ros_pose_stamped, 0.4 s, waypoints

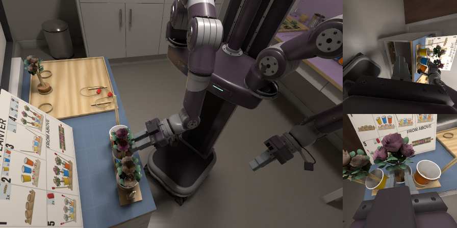R 465 -39 139, 76 -46 -47, -52 -85 -1, 26. L 246 327 180, 64 -31 -70, 45 -59 67, 0. Base. Camera 729 242 762, -58 -34 -75, -64 76 15
right_pose: {position: {x: 0.4654, y: -0.0395, z: 0.1389}, orientation: {x: 0.823, y: -0.235, z: 0.498, w: 0.137}}
right_gripper: {position: 0.0259}
left_pose: {position: {x: 0.2464, y: 0.3273, z: 0.1796}, orientation: {x: 0.854, y: 0.350, z: 0.255, w: 0.288}}
left_gripper: {position: 0.0000}
base: {forward: 0.0000, left: 0.0000, turn_left: 0.000}

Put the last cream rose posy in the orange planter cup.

right_pose: {position: {x: 0.4266, y: -0.0543, z: 0.2077}, orientation: {x: 0.824, y: -0.234, z: 0.498, w: 0.137}}
right_gripper: {position: 0.0349}
left_pose: {position: {x: 0.2459, y: 0.3273, z: 0.1799}, orientation: {x: 0.854, y: 0.350, z: 0.256, w: 0.287}}
